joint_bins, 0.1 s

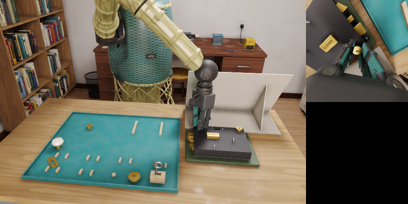R joints 126 3 41 98 132 48 137, 706 90 77, 0 0 -100, -97 -25 1, 21. Torso joints 623. Base. Camera 1492 -305 641, -85 21 -48, 24 97 0

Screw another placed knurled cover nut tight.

132 123 122 128 139 124 159 28 128 128 128 128
